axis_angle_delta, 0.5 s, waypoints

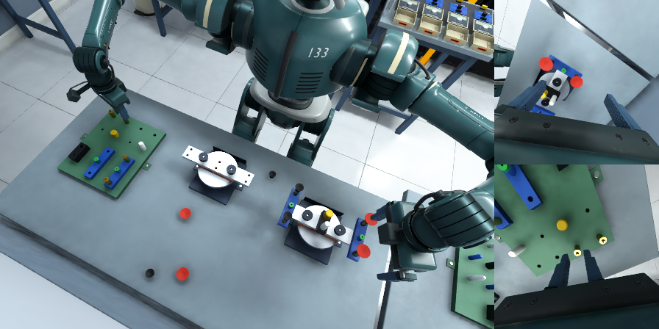R 310 -452 69, -1 -1 -100, -25 -97 1, 27. L 407 346 216, -1 1 -100, 94 33 -1, 110. Base. Camera 629 108 757, -44 -15 -89, -43 90 6

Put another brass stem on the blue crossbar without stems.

right position: -0.1 -0.1 -3.5; rotation: -0.12 0.99 -0.07 0.1
left position: 0.0 0.0 0.0
base: 0.0 0.0 0.0
